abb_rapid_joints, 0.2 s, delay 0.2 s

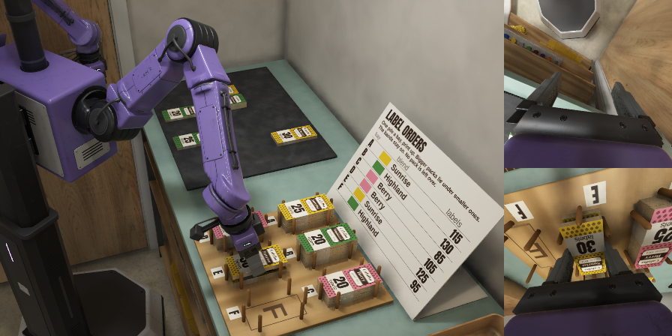R joints 154 32 -101 113 78 -62 -93, 44 -668 916, 21 -15 -97, 57 82 0, 57. L joints 168 16 31 141 -19 -48 51, 310 130 935, 0 0 -100, 26 97 0, 94. Torso joints 693. Base. Camera -640 -1158 1831, 64 46 -62, 58 -81 0
T_ROB_R: MoveAbsJ [154.4,31.8,-101.1,112.9,78.4,-61.7,-92.5], vmax, fine, tool0;
T_ROB_R: g_MoveTo 56.9;
T_ROB_L: MoveAbsJ [167.6,16.3,30.7,140.7,-18.9,-47.9,50.9], vmax, fine, tool0;
T_ROB_L: g_MoveTo 94.0;
Set_torso [692.9];
Set_base [0.0,0.0,0.0];

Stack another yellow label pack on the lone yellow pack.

T_ROB_R: MoveAbsJ [154.7,33.4,-100.2,112.8,78.9,-59.8,-94.2], vmax, fine, tool0;
T_ROB_R: g_MoveTo 68.9;
